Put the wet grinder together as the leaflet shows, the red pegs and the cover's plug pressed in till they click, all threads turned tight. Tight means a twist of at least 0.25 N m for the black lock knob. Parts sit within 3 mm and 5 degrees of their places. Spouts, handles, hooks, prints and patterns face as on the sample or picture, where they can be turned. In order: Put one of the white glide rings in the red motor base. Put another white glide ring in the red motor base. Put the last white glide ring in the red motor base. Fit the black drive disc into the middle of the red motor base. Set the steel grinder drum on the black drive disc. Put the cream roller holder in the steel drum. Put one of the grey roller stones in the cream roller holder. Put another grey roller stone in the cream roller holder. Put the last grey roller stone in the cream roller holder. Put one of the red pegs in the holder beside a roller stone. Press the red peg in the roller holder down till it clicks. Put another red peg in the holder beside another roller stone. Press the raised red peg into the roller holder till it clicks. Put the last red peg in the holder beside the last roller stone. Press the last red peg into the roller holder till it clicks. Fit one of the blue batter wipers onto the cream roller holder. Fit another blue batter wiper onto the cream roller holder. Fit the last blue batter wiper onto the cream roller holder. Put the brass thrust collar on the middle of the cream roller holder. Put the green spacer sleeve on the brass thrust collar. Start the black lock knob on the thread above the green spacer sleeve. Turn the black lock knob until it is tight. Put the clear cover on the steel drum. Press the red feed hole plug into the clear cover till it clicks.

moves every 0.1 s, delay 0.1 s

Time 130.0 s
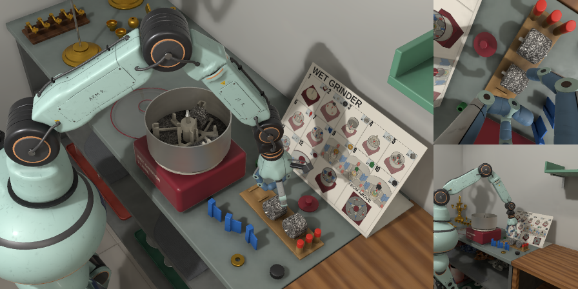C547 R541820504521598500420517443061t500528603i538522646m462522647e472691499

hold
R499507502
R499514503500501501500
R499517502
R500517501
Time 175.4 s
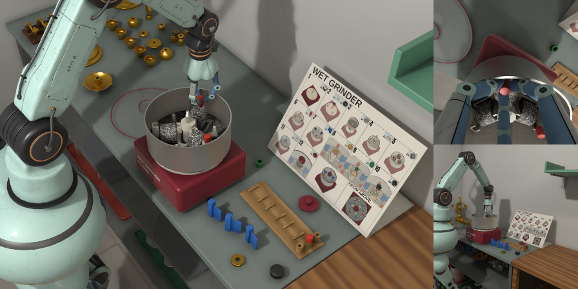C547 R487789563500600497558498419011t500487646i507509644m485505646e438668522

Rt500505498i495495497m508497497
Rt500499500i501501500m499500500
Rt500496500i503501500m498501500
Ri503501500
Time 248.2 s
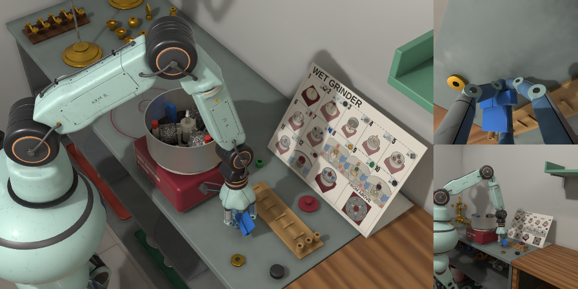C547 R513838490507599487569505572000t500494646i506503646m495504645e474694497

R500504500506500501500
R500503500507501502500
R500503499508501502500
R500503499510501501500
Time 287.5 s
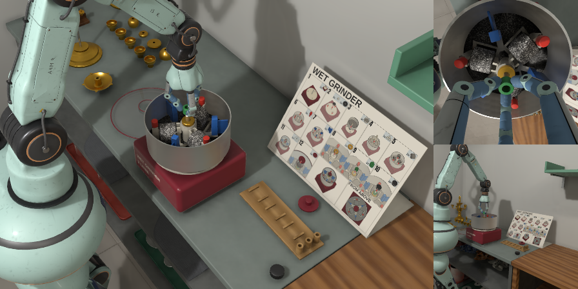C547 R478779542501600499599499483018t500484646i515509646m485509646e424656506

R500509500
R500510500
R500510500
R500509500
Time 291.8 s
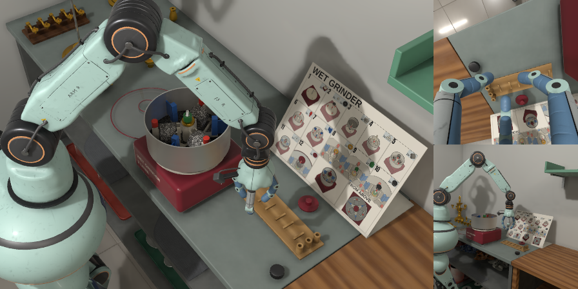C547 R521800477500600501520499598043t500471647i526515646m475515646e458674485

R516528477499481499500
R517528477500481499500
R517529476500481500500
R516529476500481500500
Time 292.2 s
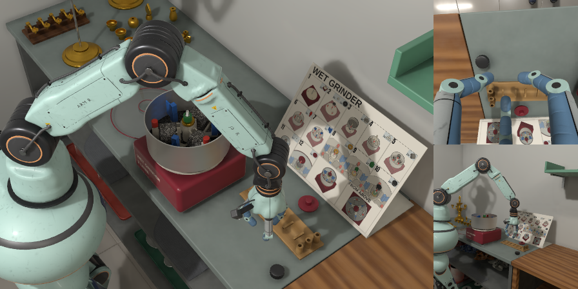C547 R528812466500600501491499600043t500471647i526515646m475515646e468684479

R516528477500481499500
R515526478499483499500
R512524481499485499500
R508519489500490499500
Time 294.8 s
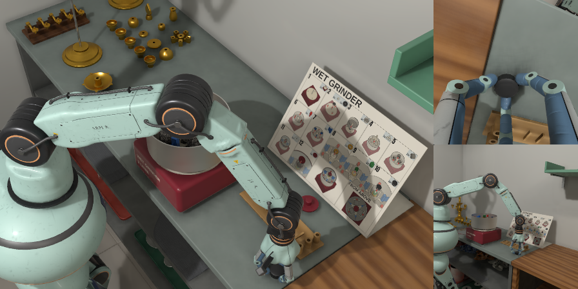C547 R536840454500600500458500591033t500476647i522513647m479513647e482710470

Rt500512495i486492493m514491493
Rt500513494i484491492m516491492
hold
Rt500512495
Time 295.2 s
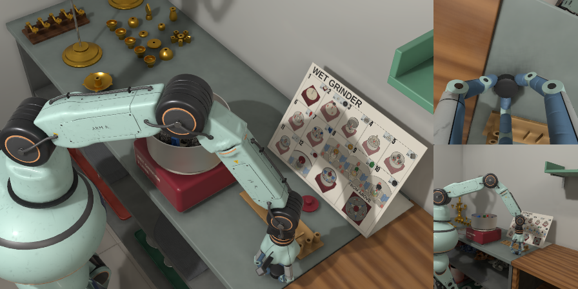C547 R536840454500600500458500591031t500477646i521512646m480512646e482710470

hold
hold
R500491500500499500500
R499480502500497500500
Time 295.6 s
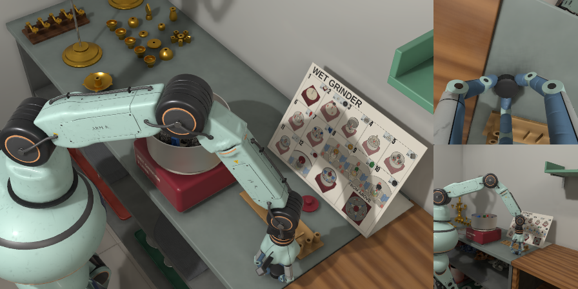C547 R536840454500600500458500591030t500478646i521512646m480512646e482710470

R493470509500493500500
R487466518500488501500
R482464527500486501500
R479464532500485500500
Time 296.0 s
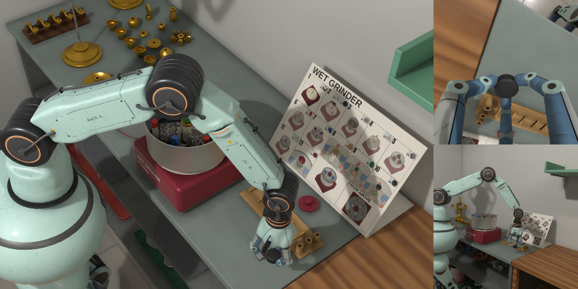C547 R532826460500600500447500585030t500478646i521512646m480512646e477699473

R477465533500484500500
R477465533500485501500
R477465534500485501500
R478465534501485501500
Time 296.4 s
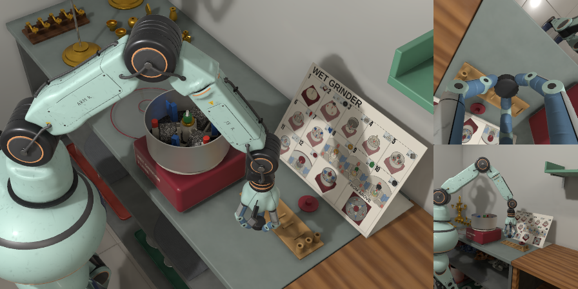C547 R523810474501600499429501570030t500478646i521512646m480512646e467683482

R478465533501485501500
R478465533500485501500
R478465533500485501500
R478465533501485501500
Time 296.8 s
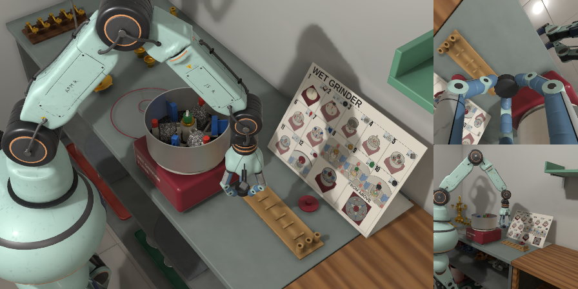C547 R513795489500600499414501552030t500478646i521512646m480512646e454670490

R478466533501484500500
R477467534500484500500
R476470536500485501500
R475473538501484501500
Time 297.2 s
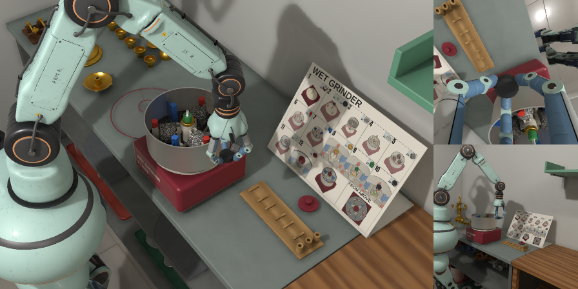C547 R503780504501600500405501530030t500478646i521512646m480512646e439661495

R474478540501484501500
R473482541500484501500
R472487542500484501500
R472491542501484501500i484492493m515490492
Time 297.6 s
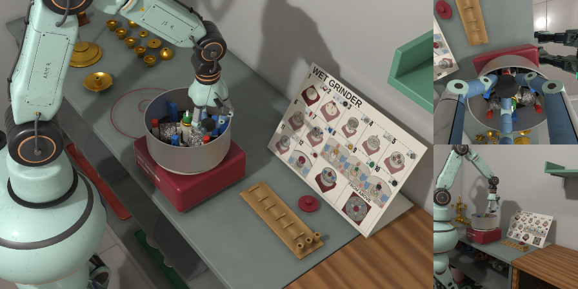C547 R492771522500600499400500506030t500478646i521512646m480512646e426656499

R474496540501485500500
R477499536501487500500
R483501526501492501500
R490501516501495501500
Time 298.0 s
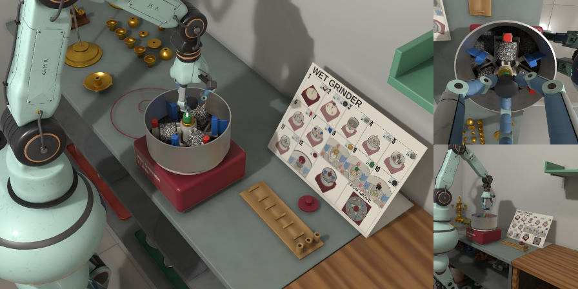C547 R481769539501600500401501485030t500478646i521512646m480512646e420654502

R496501508
hold
hold
hold
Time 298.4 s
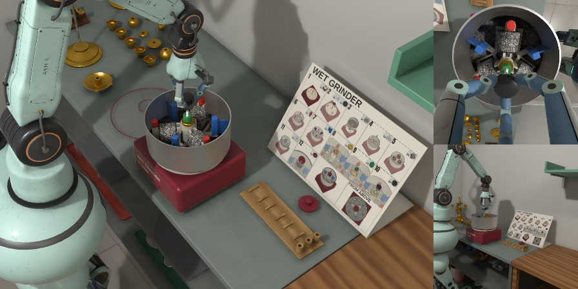C547 R479769542500600500402500482030t500478646i521512646m480512646e420654503

R500507500
R500515500
R500517500
R501514500
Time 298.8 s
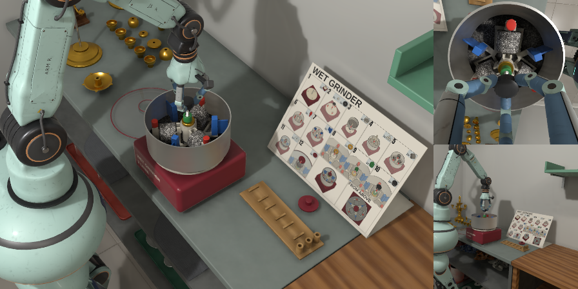C547 R479773542500600501402500482030t500478646i521512646m480512646e422655504

R500511500
R500509500
R500508500
R500508500
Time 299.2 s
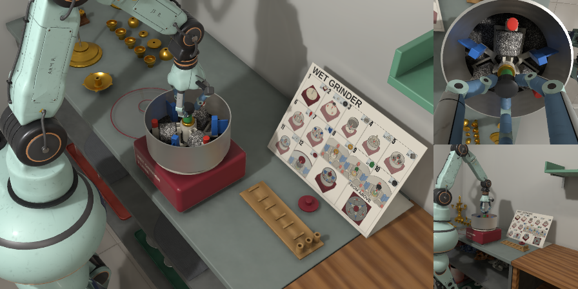C547 R479778542500600501402500482030t500478646i521512646m480512646e425656506

hold
hold
R501502500499500500500
hold
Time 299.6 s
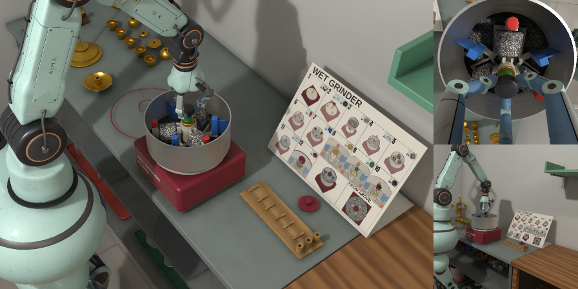C547 R479779542500600500402500482030t500478646i521512646m480512646e425657506

hold
R500501500500508500500
R500501500500519500500
R501502499500533500500
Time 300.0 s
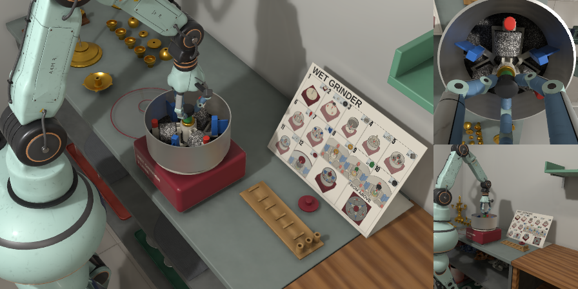C547 R479779542500600500400500490030t500478646i521512646m480512646e426657507

R501501499500545500500
R500501499500551500500
R500501499500553500500
R500501499500553500500
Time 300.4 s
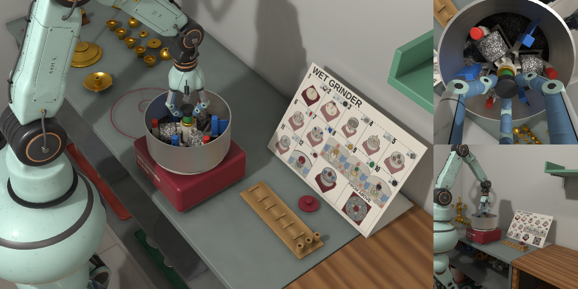C547 R479780542500600500416500555030t500478646i521512646m480512646e426657506

R500501499500552500500
R500501499500552500500t500510496i484492492
R500501499500553500500
R499501499500552500500
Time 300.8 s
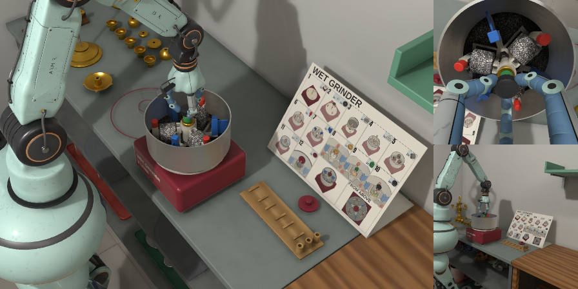C547 R479780542500600500479500598030t500478646i521512646m481512646e425657506

R499501499500552500500
R499501499500553500500
R499501500500553500500
R499501500500553500500
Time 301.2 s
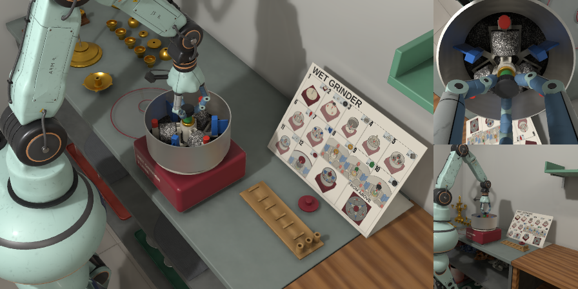C547 R479780542500600500554500584030t500478646i521512646m481512646e425657506

R499501500500552500500
R499501500500553500500
R499501500500553500500
R500501500500553500500
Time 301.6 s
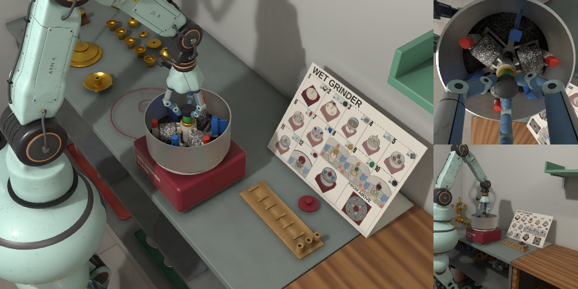C547 R478780542500600500598500521030t500478646i521512646m481512646e425657506

R500501500500553500500
R500501501500553500500
R500501501500553500500
R500501501501553500500
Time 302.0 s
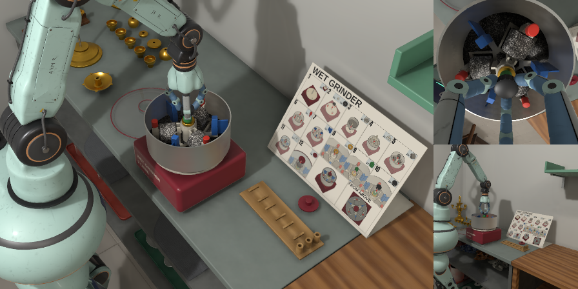C547 R478780542500600500583500445030t500478646i521511645m481512646e425657506

R500500501501552500500i483494493m514489493
R500500501500552500500
R501501501500552500500
R501501500500552500500
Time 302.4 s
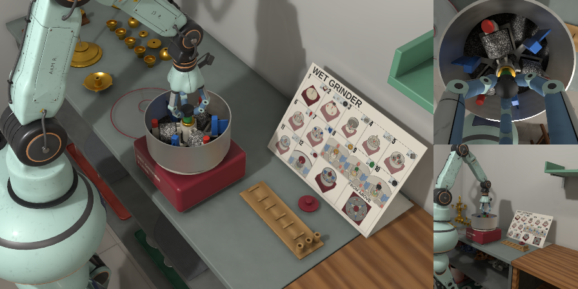C547 R479780542500600500520500402030t500478646i520512646m480512646e425657506

R501500500500552500500
R501500500500553500500
R501501500500549500500
R501501500500530500500
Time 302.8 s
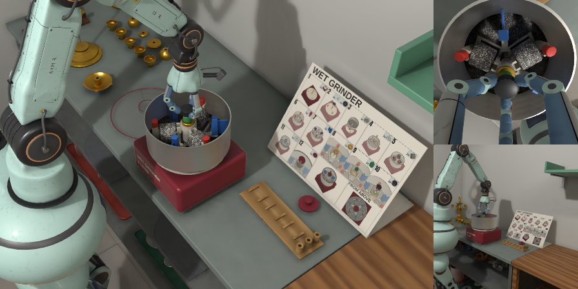C547 R479780542500600500445500417030t500478646i520512646m480512646e426657506

hold
hold
R500500500499500500500
hold
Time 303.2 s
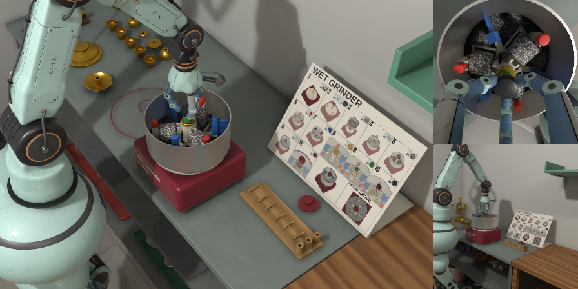C547 R479780542500600500431500428030t500478646i520512646m480512646e426657506

R500501501500500500500
Rt500508497i488494495m511492494
R500500500500499500500t500503499i496498498m504497498
R500500500500497500500t500499500i501501500m499500500
R500501500500492500500t500497500i502501500m498501500
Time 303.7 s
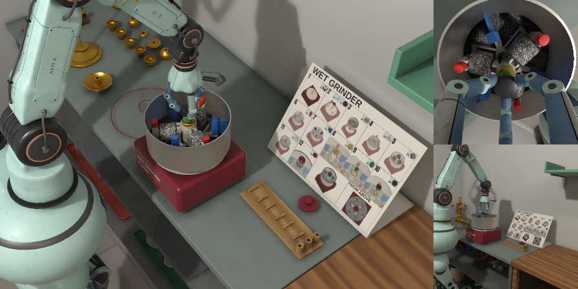C547 R479780542500600500432500427032t500477646i521512646m479512646e426657507

R500501500500484500500t500498500i501501500
R500501500500468500500
R500500500500454500500
R500500500500448500500t500499500
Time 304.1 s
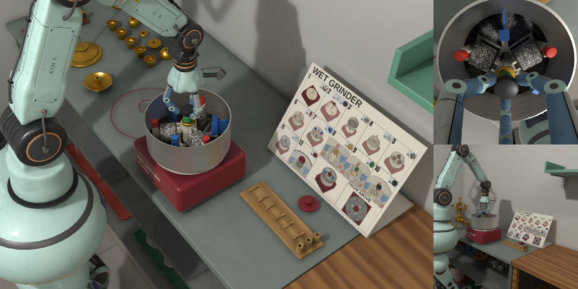C547 R479780542500600500462500407036t500475646i522514646m477513646e426657507

R500500500500446500500
R500500500500446500500t500499500
R500500500500446500500t500499500m499501500
R500500500500447500500i501500500
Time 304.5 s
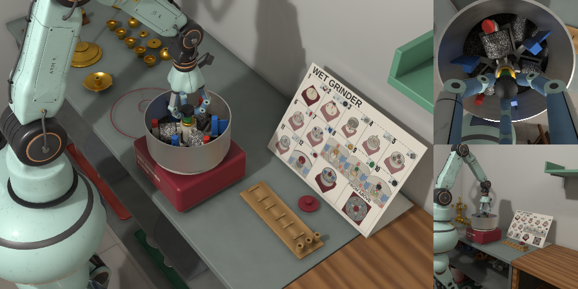C547 R479780542500600500541500409036t500474646i522514646m477513646e426657507

R500500500500447500500
R500500500500446501500
R500500500500446501500t500499500
R501500500500446500500i501500501
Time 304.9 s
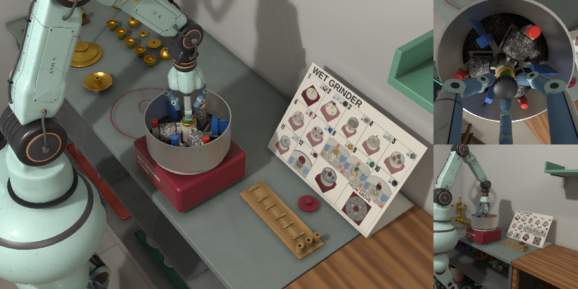C547 R479780542500600500595500467038t500473646i523514646m476514646e426657507

R500500500500446500500
R500500500500446500500
R500500500500447500500
R500500499500447500500
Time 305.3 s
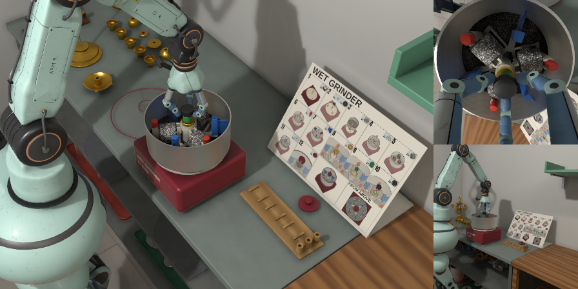C547 R479780542500600500588500547039t500472646i524514647m476514646e426657507

R500500500500447500500
R500500500500447500500
R500500500500446500500
R500500500500446500500
